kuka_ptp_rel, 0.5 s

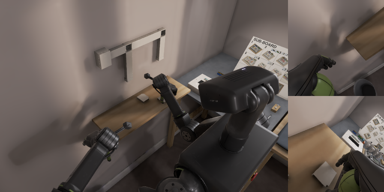R joints 37 -7 1 93 132 115 -123, 517 -285 917, 1 0 -100, 16 -99 0, 43, tips 15 7 125, 15 86 126, 6 44 74, -10 40 66, -21 39 60. L joints 91 67 -88 134 -122 78 -110, 420 228 997, 0 0 -100, -100 0 0, 96, tips 15 12 123, 21 -106 124, 4 -106 125, -13 -107 122, -28 -104 102. Torso joints 423. Base. Camera -69 434 1769, 54 -50 -68, -67 -74 1

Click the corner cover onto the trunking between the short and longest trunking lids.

R: PTP_REL {A1 -2.03, A2 3.17, A3 -3.07, A4 -0.96, A5 5.16, A6 -0.27, A7 4.34}
R: GRIP(42.5)
